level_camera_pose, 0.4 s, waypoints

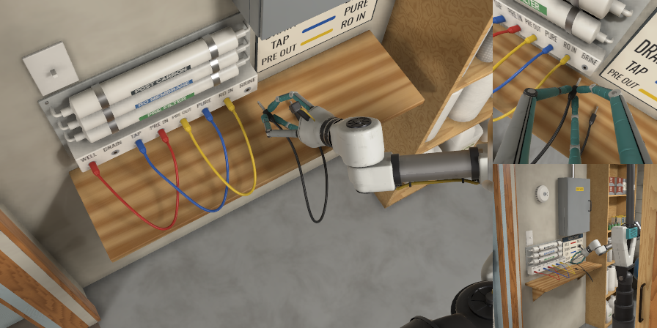R 57 1213 700, -55 63 55, 78 14 61, 13, tips 0 -14 199, 9 6 199, -12 7 199. Base. Camera 2092, 0 90 43, 100 0 0
R514803425445563555578514561013t500500500i500500500m500500500 B500500500

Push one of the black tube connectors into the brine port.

R511803426451565558584517552000t500506498i499498500m507493497
